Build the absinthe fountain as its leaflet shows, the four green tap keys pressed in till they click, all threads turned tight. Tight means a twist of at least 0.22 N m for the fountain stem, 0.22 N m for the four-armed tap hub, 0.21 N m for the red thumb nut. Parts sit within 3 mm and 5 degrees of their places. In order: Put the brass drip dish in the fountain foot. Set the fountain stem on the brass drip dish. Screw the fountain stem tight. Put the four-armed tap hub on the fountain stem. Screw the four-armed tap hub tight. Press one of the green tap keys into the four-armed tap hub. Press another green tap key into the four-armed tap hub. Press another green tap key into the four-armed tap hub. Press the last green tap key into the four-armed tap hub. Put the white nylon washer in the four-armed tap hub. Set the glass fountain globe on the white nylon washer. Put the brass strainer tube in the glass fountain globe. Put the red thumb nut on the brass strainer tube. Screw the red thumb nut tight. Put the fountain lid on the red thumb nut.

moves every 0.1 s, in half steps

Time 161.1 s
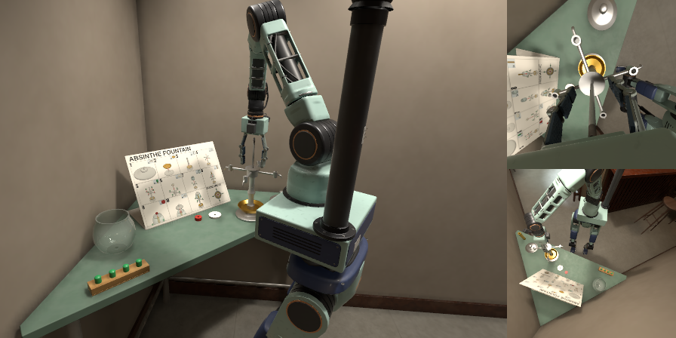C520 R506602545500600500593500464076e507477477

R502504500500400500500
R502504500500402500500
R500504500500400500500
R500504498500400500500
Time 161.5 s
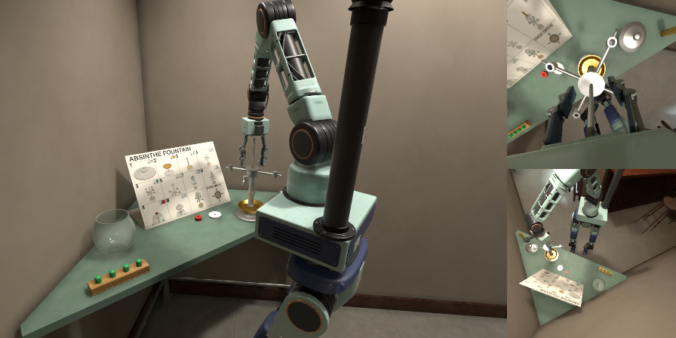C520 R506603545500600500588500547076e514476479

R500504500500400498500e520498509
R500504502500402498500
R500504500500400500500
R502504500500402500500
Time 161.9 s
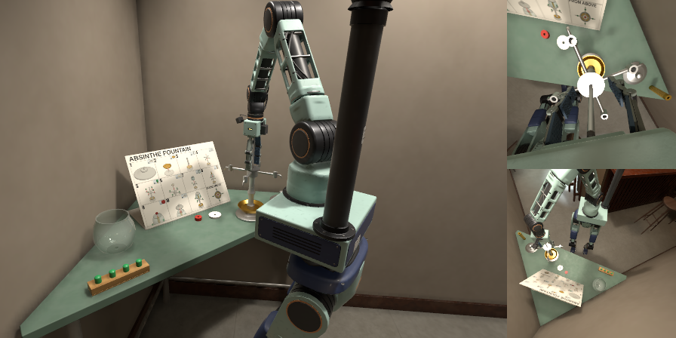C520 R506604545500600500532500595076e519476481

R502504500500402500500
R500504500500400500500
R500504500500400500500
R500504500500402500500
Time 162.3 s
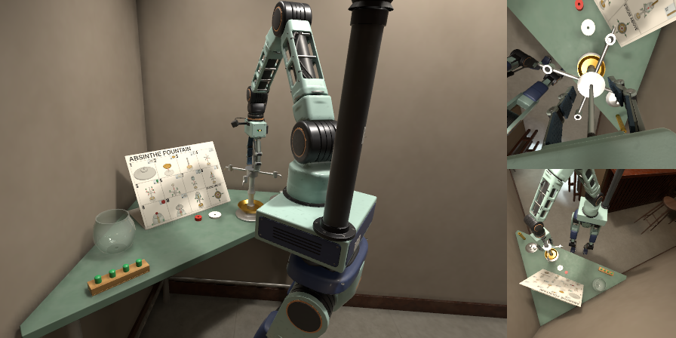C520 R506605545500600500459500591076e525475483

R500504500500402500500
R500504500500400500500
R500504500500408500500
R500502500500444500500
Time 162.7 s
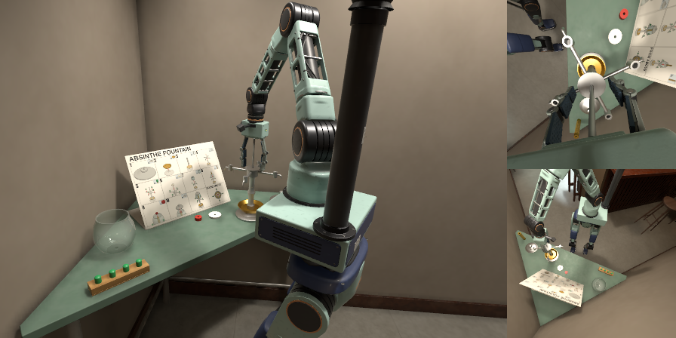C520 R506606545500600500410500544076e531476486

hold
R500500500500498500500
R500500500500500500476
hold
